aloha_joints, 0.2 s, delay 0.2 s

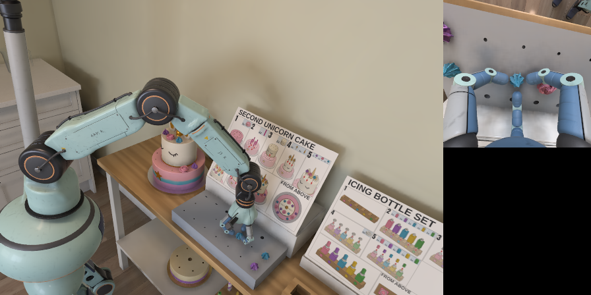R joints 27 48 84 3 44 -119, 511 -264 12, 0 -1 -100, -1 100 -1, 33, tips 0 -24 132, 21 12 132, -21 12 132. Torso joints 312. Base. Camera 63 -872 845, 41 73 -54, 89 -44 8
[0.466, 0.833, 1.470, 0.047, 0.762, -2.074, 0.23, 0.000, -0.024, 0.132, 0.021, 0.012, 0.132, -0.021, 0.012, 0.132, 0.312, 0.000, 0.000, 0.000]

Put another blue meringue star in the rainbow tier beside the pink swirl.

[0.464, 0.862, 1.466, 0.047, 0.735, -2.073, 0.19, 0.000, -0.022, 0.131, 0.018, 0.010, 0.131, -0.017, 0.010, 0.131, 0.312, 0.000, 0.000, 0.000]
